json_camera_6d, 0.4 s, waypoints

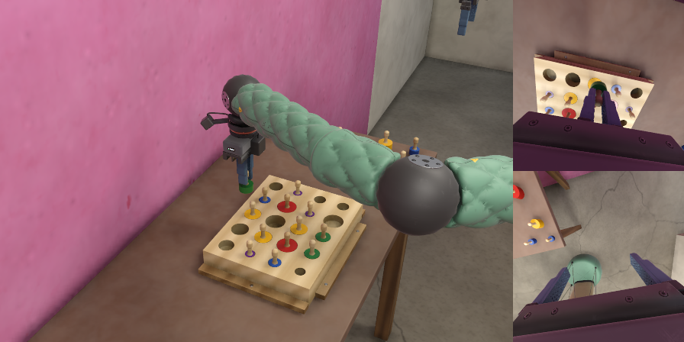R 594 -416 1683, 1 82 57, 47 -51 72, 110. L -25 13 1369, 1 82 57, 47 -51 72, 13. Camera 942, -1 -82 -57
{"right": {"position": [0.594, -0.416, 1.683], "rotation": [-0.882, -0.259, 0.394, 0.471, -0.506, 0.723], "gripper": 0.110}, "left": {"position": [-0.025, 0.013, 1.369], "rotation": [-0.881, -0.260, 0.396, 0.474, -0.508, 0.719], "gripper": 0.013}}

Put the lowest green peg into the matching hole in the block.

{"right": {"position": [0.594, -0.416, 1.682], "rotation": [-0.882, -0.258, 0.393, 0.470, -0.506, 0.723], "gripper": 0.110}, "left": {"position": [-0.063, 0.095, 1.296], "rotation": [-0.881, -0.259, 0.395, 0.473, -0.505, 0.722], "gripper": 0.000}}
